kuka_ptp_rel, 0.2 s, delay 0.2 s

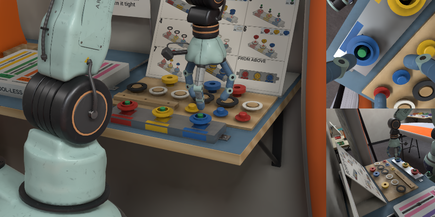R joints -3 5 120 0 44 -21, 366 19 933, 0 0 -100, 91 40 0, 69, tips 0 -44 147, 36 21 147, -36 21 147. Torso joints 212. Camera -546 -739 1431, 65 64 -41, 69 -72 -4

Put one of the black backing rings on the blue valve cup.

PTP_REL {A1 -1.01, A2 5.35, A3 -8.20, A4 -0.48, A5 2.73, A6 5.17}
GRIP(78.0)
